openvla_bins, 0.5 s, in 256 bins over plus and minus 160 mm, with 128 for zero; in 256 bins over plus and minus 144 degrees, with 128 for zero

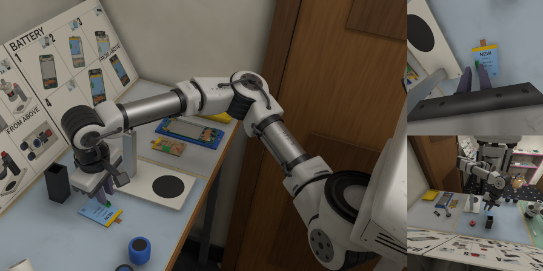R -222 134 900, 0 66 75, -45 67 -60, 17. Base. Camera 1577, 10 -79 -61

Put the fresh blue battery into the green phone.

127 138 138 128 128 128 39 128 128 128
